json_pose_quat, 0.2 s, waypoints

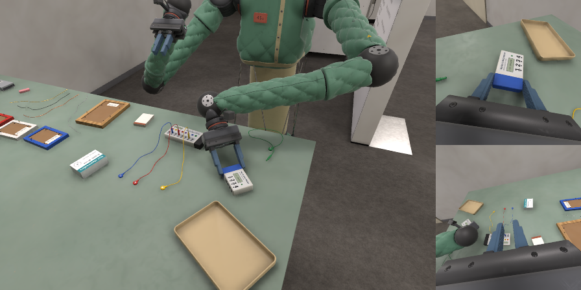R 697 -273 1072, 87 1 -48, 1 -100 -1, 20. L 910 32 821, 64 51 -58, 62 -78 0, 59. Camera 1445 188 1352, -73 -27 -62, -32 95 -3
{"right": {"position": [0.697, -0.273, 1.072], "rotation": [0.004, -0.861, -0.001, -0.508], "gripper": 0.020}, "left": {"position": [0.910, 0.032, 0.821], "rotation": [0.151, -0.840, -0.292, -0.431], "gripper": 0.059}}

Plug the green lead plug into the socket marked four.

{"right": {"position": [0.698, -0.268, 1.069]}, "left": {"position": [0.910, 0.032, 0.830], "gripper": 0.045}}
